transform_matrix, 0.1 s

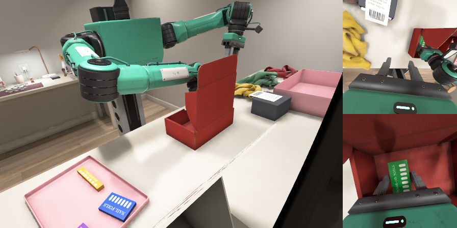R 530 49 801, 34 0 -94, 1 -100 0, 64. L 499 248 995, 0 -26 -97, 0 -97 26, 50. Base. Camera 940 -463 1184, -69 55 -46, 66 75 -9
right matrix: 0.939 0.009 0.343 0.530 0.010 -1.000 -0.002 0.049 0.343 0.005 -0.939 0.801; gripper: 0.064
left matrix: 1.000 0.002 -0.004 0.499 0.001 -0.967 -0.255 0.248 -0.004 0.255 -0.967 0.995; gripper: 0.050
base: 0.000 0.000 0.000

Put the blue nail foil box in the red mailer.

right matrix: 0.939 0.009 0.344 0.529 0.010 -1.000 0.000 0.049 0.344 0.004 -0.939 0.805
left matrix: 1.000 0.002 -0.004 0.500 0.001 -0.967 -0.255 0.248 -0.004 0.254 -0.967 0.995
